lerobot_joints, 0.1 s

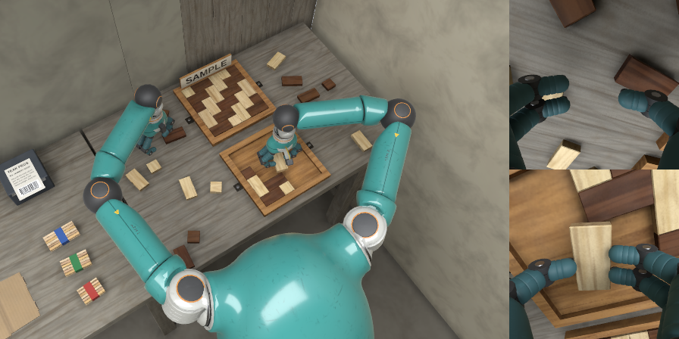R joints 122 73 -78 122 103 -87 -11, 437 -161 53, 0 -1 -100, 6 100 -1, 28, tips 0 -25 130, 12 21 130, -12 21 130. L joints 118 52 -74 70 -85 93 -16, 630 163 44, 0 0 -100, 50 -87 0, 44, tips 0 31 129, 12 -30 131, -12 -30 131. Torso joints 344. Base. Camera -216 254 1423, 42 -22 -88, -37 -93 5
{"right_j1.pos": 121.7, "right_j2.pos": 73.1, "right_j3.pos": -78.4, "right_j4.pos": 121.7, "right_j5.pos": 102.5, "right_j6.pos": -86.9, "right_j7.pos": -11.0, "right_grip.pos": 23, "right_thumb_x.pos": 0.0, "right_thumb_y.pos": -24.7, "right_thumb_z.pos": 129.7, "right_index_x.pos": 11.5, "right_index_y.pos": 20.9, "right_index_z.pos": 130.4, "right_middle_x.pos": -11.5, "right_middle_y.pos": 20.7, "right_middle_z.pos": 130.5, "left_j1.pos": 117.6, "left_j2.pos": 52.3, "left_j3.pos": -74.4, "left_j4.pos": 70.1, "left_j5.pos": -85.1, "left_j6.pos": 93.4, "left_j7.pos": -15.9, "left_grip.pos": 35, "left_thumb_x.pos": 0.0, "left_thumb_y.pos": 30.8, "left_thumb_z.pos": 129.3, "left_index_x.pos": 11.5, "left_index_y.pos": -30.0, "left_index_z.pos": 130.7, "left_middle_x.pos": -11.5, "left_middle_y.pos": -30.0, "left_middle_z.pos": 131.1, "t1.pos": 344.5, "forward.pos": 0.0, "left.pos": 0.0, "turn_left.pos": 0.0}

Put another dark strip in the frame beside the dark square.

{"right_j1.pos": 121.8, "right_j2.pos": 69.7, "right_j3.pos": -77.7, "right_j4.pos": 120.4, "right_j5.pos": 102.4, "right_j6.pos": -86.9, "right_j7.pos": -13.7, "right_grip.pos": 11, "right_thumb_x.pos": 0.0, "right_thumb_y.pos": -18.8, "right_thumb_z.pos": 126.5, "right_index_x.pos": 11.5, "right_index_y.pos": 16.2, "right_index_z.pos": 128.3, "right_middle_x.pos": -11.5, "right_middle_y.pos": 16.0, "right_middle_z.pos": 128.4, "left_j1.pos": 117.7, "left_j2.pos": 51.7, "left_j3.pos": -74.8, "left_j4.pos": 62.5, "left_j5.pos": -85.5, "left_j6.pos": 93.6, "left_j7.pos": -13.9, "left_grip.pos": 35, "left_thumb_x.pos": 0.0, "left_thumb_y.pos": 30.7, "left_thumb_z.pos": 129.4, "left_index_x.pos": 11.5, "left_index_y.pos": -29.5, "left_index_z.pos": 130.6, "left_middle_x.pos": -11.5, "left_middle_y.pos": -30.2, "left_middle_z.pos": 131.0, "t1.pos": 344.5, "forward.pos": 0.0, "left.pos": 0.0, "turn_left.pos": 0.0}
